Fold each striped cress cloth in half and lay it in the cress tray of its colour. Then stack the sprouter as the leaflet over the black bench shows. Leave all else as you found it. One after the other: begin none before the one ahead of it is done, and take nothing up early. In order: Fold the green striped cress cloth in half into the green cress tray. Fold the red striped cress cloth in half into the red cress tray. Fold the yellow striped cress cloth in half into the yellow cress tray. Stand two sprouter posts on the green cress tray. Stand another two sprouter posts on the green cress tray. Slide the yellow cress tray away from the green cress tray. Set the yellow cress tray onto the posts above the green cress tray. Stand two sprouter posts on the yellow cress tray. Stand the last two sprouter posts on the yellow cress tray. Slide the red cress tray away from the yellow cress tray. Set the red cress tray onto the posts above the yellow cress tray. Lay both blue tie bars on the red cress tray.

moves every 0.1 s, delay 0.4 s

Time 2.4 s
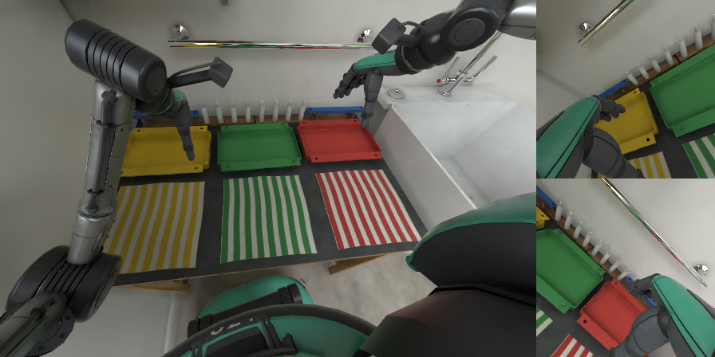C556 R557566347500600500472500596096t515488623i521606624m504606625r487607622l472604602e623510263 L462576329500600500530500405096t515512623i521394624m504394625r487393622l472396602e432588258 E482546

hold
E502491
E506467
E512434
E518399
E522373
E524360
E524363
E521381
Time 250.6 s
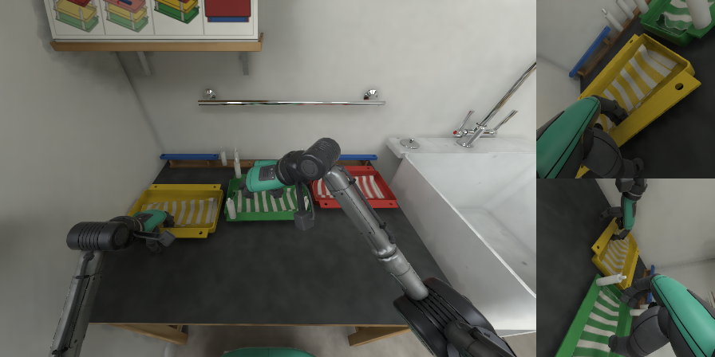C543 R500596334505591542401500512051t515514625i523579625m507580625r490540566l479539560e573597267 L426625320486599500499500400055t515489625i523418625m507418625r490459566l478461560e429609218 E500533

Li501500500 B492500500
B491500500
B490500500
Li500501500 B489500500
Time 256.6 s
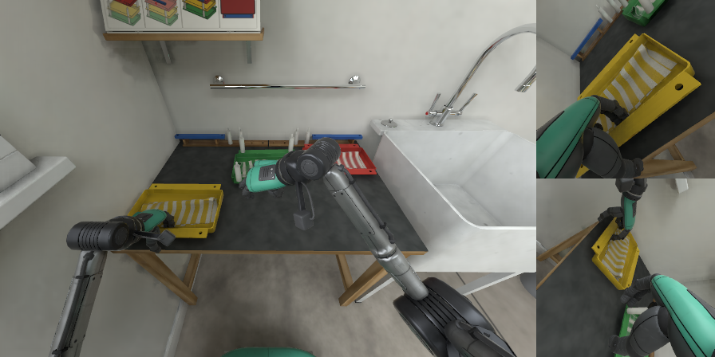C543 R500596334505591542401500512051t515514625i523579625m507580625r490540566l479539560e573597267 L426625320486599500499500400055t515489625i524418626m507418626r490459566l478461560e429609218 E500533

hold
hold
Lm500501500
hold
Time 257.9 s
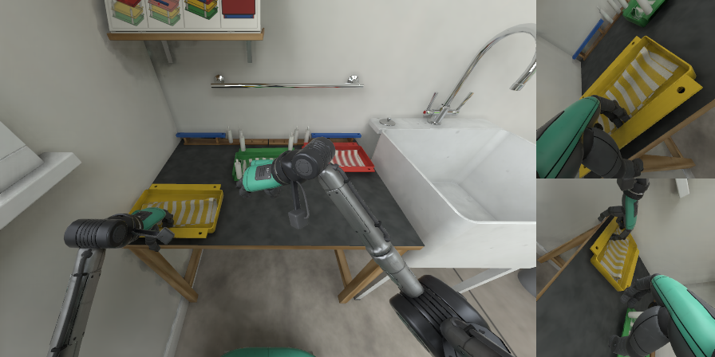C543 R498596334505591542401500512051t515514625i523579625m507580625r490540566l479539560e571597268 L426622320486599501499500400055t515489625i523418626m506418625r490459566l478461560e429609219 E500533

R476508506500497501500t500507499i500497500m499497500r500501498l500500498e498487514 L501492504t500498500i500501500m500501500
R475511507500497501500t500504500i500496500m500496500r500500499l500501500e497487514 L501492505t500494499i500503499m500502499r500500498l501500499
R474514507500497501500t500503500m500495500e496487514 L501493505t500497500i500503500m500503500r500501500l501500500
R473516508500497501500t500499500i500499500m500499500r500500501l500500501e491489512 L501493506m500504500
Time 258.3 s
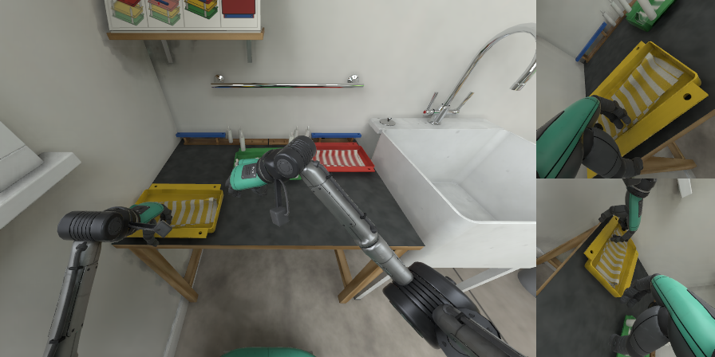C543 R490597336505591542401501511044t515517625i523576625m507576625r490540566l479539560e569593273 L426618321486599501499500400049t515486625i523421626m506421625r490459566l478461560e428609222 E500533

R472519508500497501500t500505499i500498499m500497499r500500499l500500499 L501494506t500501500i501500500m500500501r500500501l500500501
R472522508500497500500t500501500i500498500m500498500r500500501l500499500 L501494506t500495499i500502500m500501500r500499499l500499500
R472522508501497500500t500502500i500499500m500498500r500501500 L502495505t500499500i500501500r500499500l500499500
R473522508501497501500t500505499i500497500m500497499r500501498l500500499 L502496505t500497500i500502500l500500499
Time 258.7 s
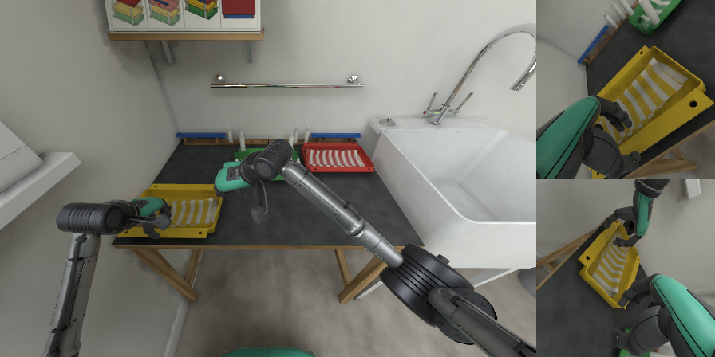C543 R480602339504591542400500508033t516523624i523571625m507571625r490540566l479539559e568588279 L426615323486599500499500400035t515478624i523428625m506427625r490460565l479461559e428609226 E500533

R476520507t500501500i501500500m500499500r499500500l501500500 L502497505t500494499i500504499m500504499r500500498l500500498
R480517506500498501500t499499500m500501500r500499501 L501498504t500501500i500500499m500501500r500501500l500501500
R488510503l500500501 Li500499500
L500499501r500500501
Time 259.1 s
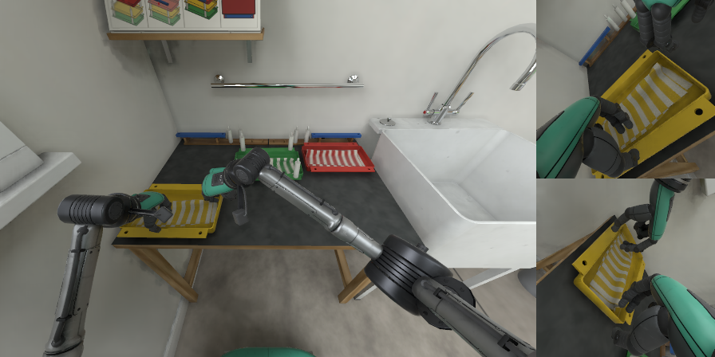C543 R469610343502591542400501504030t515524624i523569625m506569625r490540566l479539560e560586281 L427613326486599500499500400030t515475624i524431625m506429625r490459566l479460559e427609230 E500533

hold
Ri499500500
hold
hold
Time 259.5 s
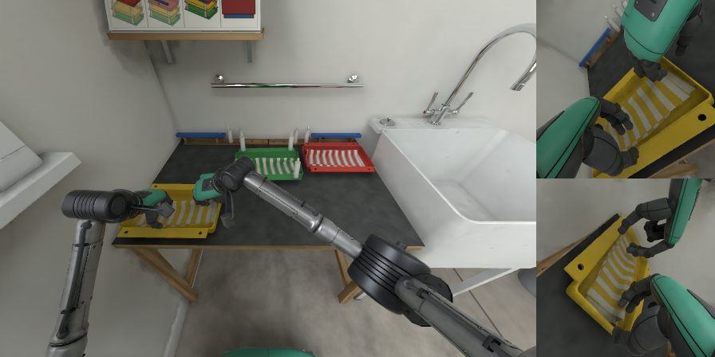C543 R461617345500591542400500501029t515525624i524569625m506569625r490540566l479539560e553585281 L427612327486599500499500400028t515474624i524432625m506431625r490460566l479461559e427609232 E500533

hold
R499499500 L499500499
hold
hold
R500500500
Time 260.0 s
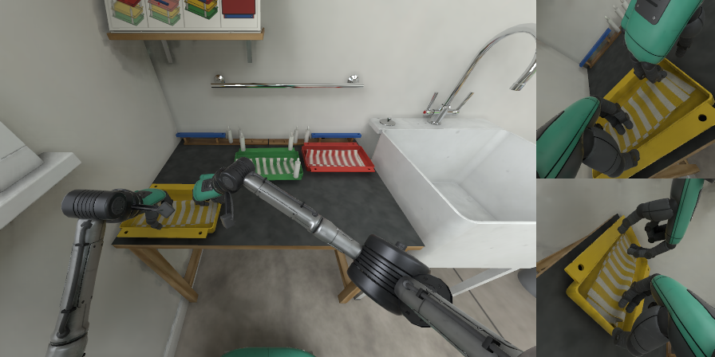C543 R461617345500591542400500501030t515525624i523569625m506569625r490540566l478539560e553586281 L427612327486599500499500400030t515476624i524431625m506431625r490460566l479461559e427609232 E500533

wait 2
R501503500t500504500i500496500m500496500
R502507500
R503511501i500496500m500496500
R503512501i500499500m500499500
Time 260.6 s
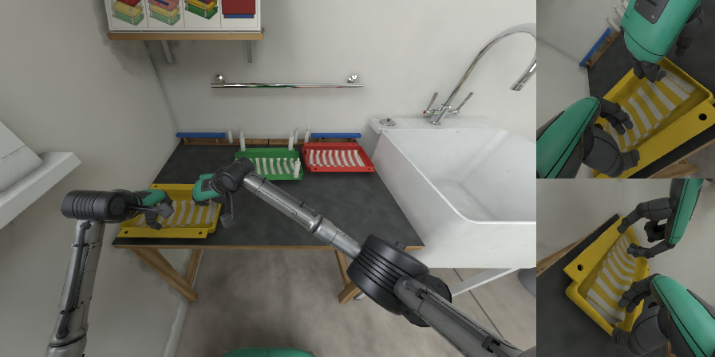C543 R461617346500591542400500501030t515525624i523569625m506569625r490540566l478539560e553586281 L427612327486599500499500400030t515476624i524431625m506431625r490460566l479461559e427609231 E500533

R502513500t501506499i500497499m500497499r500501498l501500498
R501513500t500499500i501500500m500500501r500501500l501500500
R500511500t500505499i500497499m500497499r500500499l500500499
R500509500t500498501i500500501m500500501r500500501l500500501
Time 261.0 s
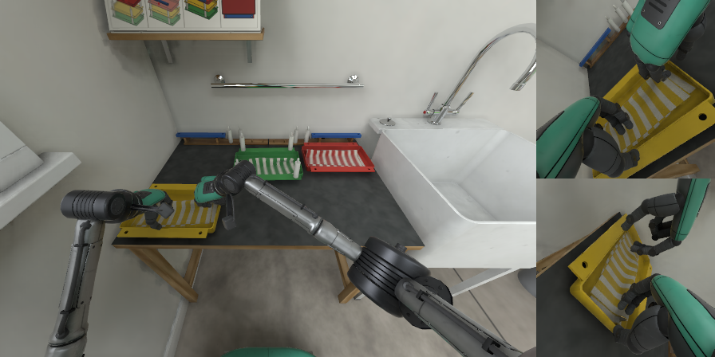C543 R461620346500591542400500501022t515528624i523565625m506565625r490540566l478539560e553586281 L427612327486599500499500400030t515476624i524431625m506431625r490460566l479461559e427609231 E500533

R500507500t500503500i499500500m500498499
R500505500t500498501i500501501m500501501
R500503500m500501500
hold
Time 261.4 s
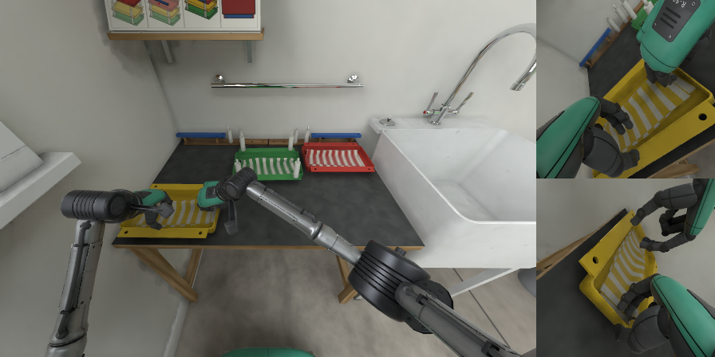C543 R462625346500591542400500501017t515531623i524563624m506563625r490540565l479539559e553588279 L427612327486599500499500400030t515476624i524431625m506431625r490460566l479461559e427609232 E500533

hold
Rt500503500i500497500m500497500
Rt500505500i500495500m500495500
Rt500505500i500494500
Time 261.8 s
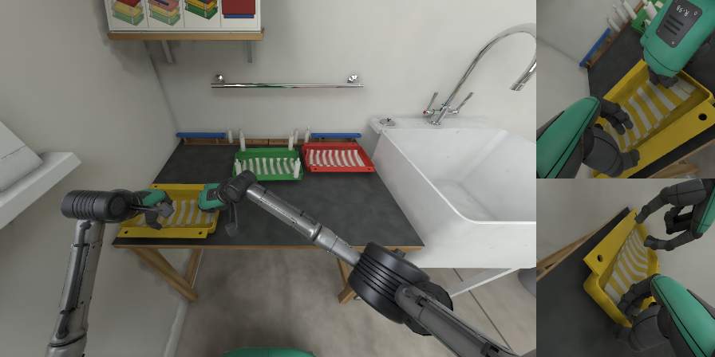C543 R462627346500591542400500501019t515530624i523564626m506564625r490540566l479539560e553588279 L427612327486599500499500400030t515476624i524431625m506431625r490460566l479461559e427609232 E500533

Rt500505500i500494500m500495500
Rt500504500i500494500m500495500
Rt500505500i500494500m500495500
Rt500499500i500493499m500495500
Ri500493499m500495500
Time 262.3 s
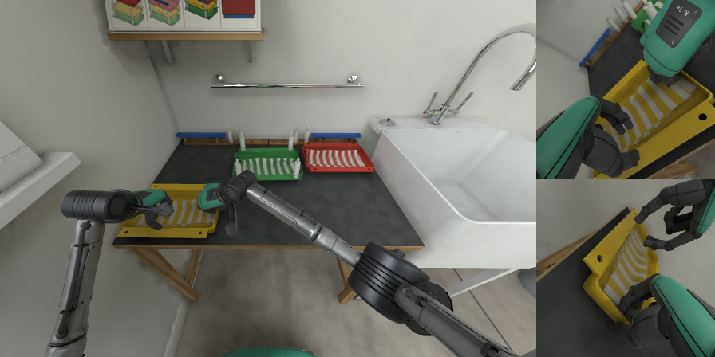C543 R462627346500591542400499501010t515535624i523559626m506560625r490540566l479539560e553588279 L427612327486599500499500400030t515476624i524431625m506431625r490460566l479461559e427609232 E500533

Ri500494498m500495500
Ri500499500m500495500
Rt500505499i499498499m500499499
Rt501513496i498495498m499496497r500500498l500500498
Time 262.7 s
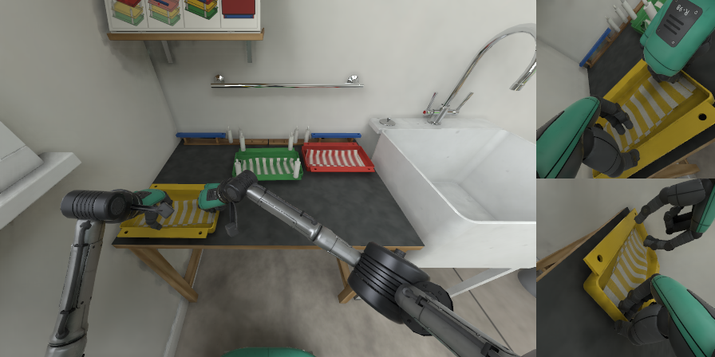C543 R462627346500591542400499501002t515536625i524552626m506553625r490540566l479539560e553588279 L427612327486599500499500400030t515476624i524431625m506431625r490460566l479461559e427609232 E500533

Rt502519494i498491497m499493496r500500497l501500497
Rt502519493i497490496m499492496
Rr500500497l501501497
Rr500500497
R500500500t501516495i498492497m499494497r500500497l500500498
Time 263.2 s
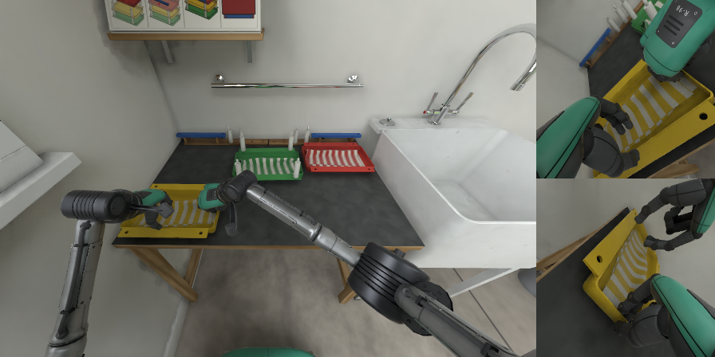C543 R462627346500591542400500501000t515536625i524550625m506550625r490540566l479539559e553588279 L427612327486599500499500400030t515476624i524431625m506431625r490460566l479461559e427609232 E500533

Rt501513496i499493497m499495497r500500497l500500498
Rt501514495m499494497l500500498
Rt502516494i497492496m499493496r500501497l500501498
R504500500t502519493i497491496m500492496l500501498 L501499501500501500500t500498500
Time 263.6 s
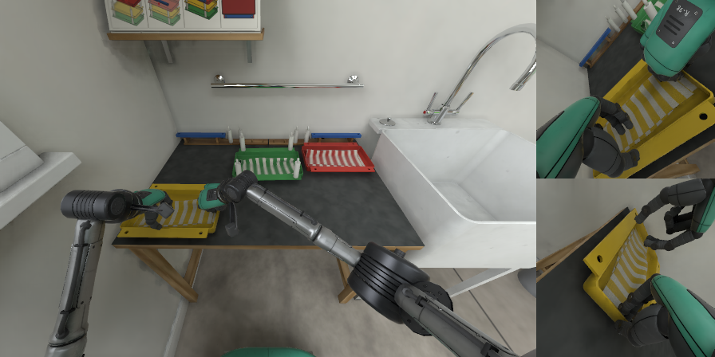C543 R462627346500591542400500501000t515537624i523549625m506550625r490540561l479540555e553588279 L427612327486599500499500400030t515476624i524431625m506431625r490460566l479461559e427609232 E500533

R509500500 L504499501501503500500t500494499i500502500m500502500r500500499l500499499
R515500500t502517494i497491497m500493496r499501499l500501499 L507499502501506501500t500499500i499500500m501500500r499500500l500499500
R519500500t501515495i497492497m498494497r499501499l500501499 L508498502501508501500t500496499i500502499m500502499r500500499
R523500500t501517494i497491497m498493496 L509498503501508501500t500501500i500501500m500501500r500500501
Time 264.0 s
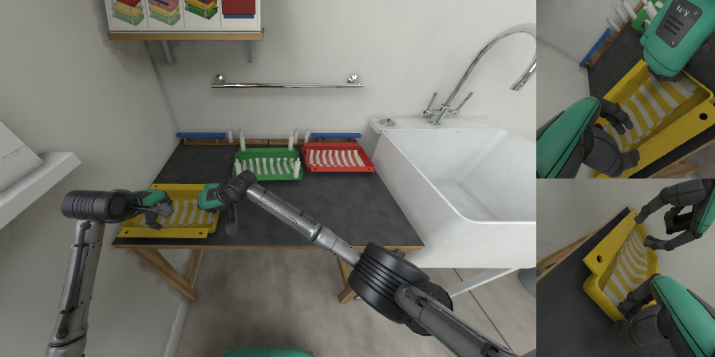C543 R462627346500591542400500501000t515537624i524549625m506550625r491541558l479540553e553588279 L427612327486599500499500400030t515476624i524431625m506431625r490460566l479461559e427609232 E500533

R524500500t501519493i497490496m498492496r500501499 L510498503501509501500t500498500r501500500
R524500500 L510498503502509502500t500494499i500503500m500503500r500500498l501500498
R524500500 L510498503502509502500t500492498i499504499m500504499r500500497
R524500500r500501500 L510499503502509501500t500503501i500499501m500499501r500500501l500501501
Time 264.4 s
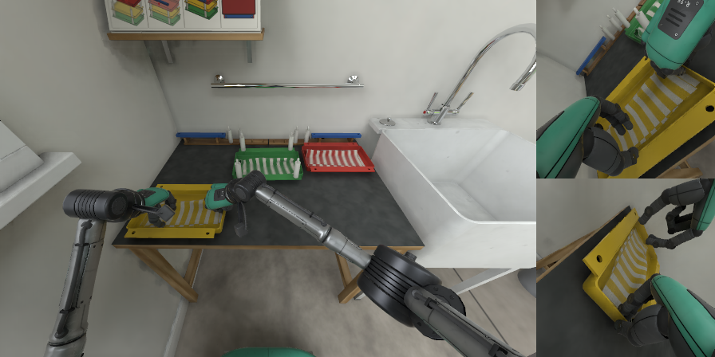C543 R468627346500591542400499501000t515536625i524549625m506550625r490542557l478542551e557589278 L430612328485599503490501401024t515472624i523432625m506432624r490460565l478460559e426608232 E500533

R524500500500500499500t502517494i497492497m500493496 L510499503501510501500i500498501r500500502l500500502
R523501500t501514495i497493497m501494497 L510499503501510501500m500497501l500500502
R523501500 L510499503502509501500
R522501500t501515495 L510499504502509501500
